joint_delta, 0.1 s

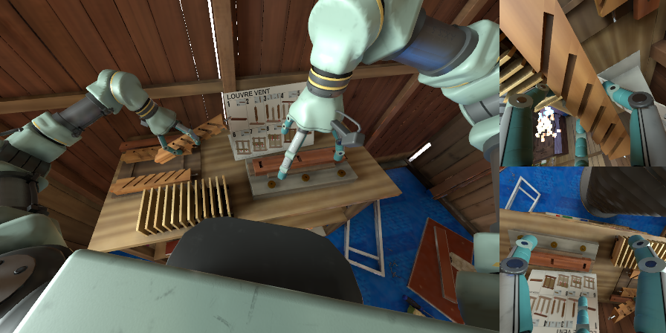R joints 101 23 -73 116 -119 131 140, 378 -62 342, 0 0 -100, 0 100 0, 142, tips 0 -82 147, 71 41 147, -71 41 147. L joints 63 63 -56 100 -113 96 24, 503 315 194, 16 -42 -90, 93 36 0, 77, tips 0 42 150, 37 -28 147, -43 -29 148. Torso joints 362. Base. Camera 100 14 629, 60 10 -80, 16 -99 0

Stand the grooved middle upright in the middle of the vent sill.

R501500500499501501500500 L464467582530549451561485t500480496i497513499m499508500 T499 B500500500
